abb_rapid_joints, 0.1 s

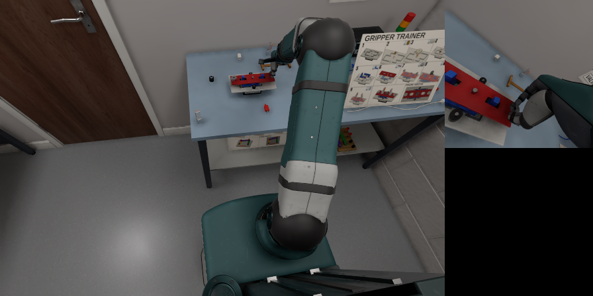R joints 16 47 85 9 -2, 721 -179 96, 3 -4 -100, 97 -25 4, 9, tips 15 30 124, 15 63 125, 7 44 63. Torso joints 597. Base. Camera 5 163 751, 48 -8 -87, -15 -99 0
MoveAbsJ [16.3,46.7,84.7,9.3,-2.4], vmax, fine, tool0;
g_MoveTo 9.1;
Set_thumb [15.2,29.8,124.0];
Set_index [15.2,63.3,125.1];
Set_middle [6.9,44.4,62.9];
Set_torso [596.9];
Set_base [0.0,0.0,0.0];

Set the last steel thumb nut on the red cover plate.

MoveAbsJ [16.3,47.1,84.7,8.7,-2.4], vmax, fine, tool0;
g_MoveTo 0.0;
Set_thumb [15.6,41.7,120.7];
Set_index [17.3,51.9,122.0];
Set_middle [6.9,44.0,63.2];
Set_base [-0.1,0.0,0.0];
